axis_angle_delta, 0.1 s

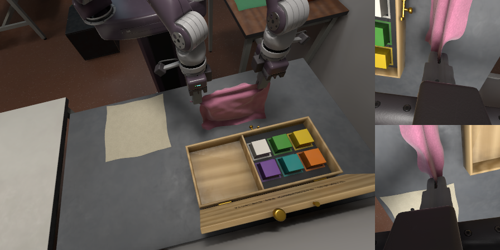R 481 87 987, 8 -1 -100, 100 0 8, 2. L 480 300 985, 0 1 -100, -100 -1 0, 3. Base. Camera 826 37 1475, -47 0 -88, 20 97 -10

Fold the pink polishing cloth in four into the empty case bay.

right position: -2.8 -0.2 -2.5; rotation: -0.05 1.00 0.00 2.2; gripper: 0.0
left position: -2.8 0.1 -2.5; rotation: 0.88 0.29 -0.37 0.2; gripper: 0.0
base: 0.0 0.0 0.0
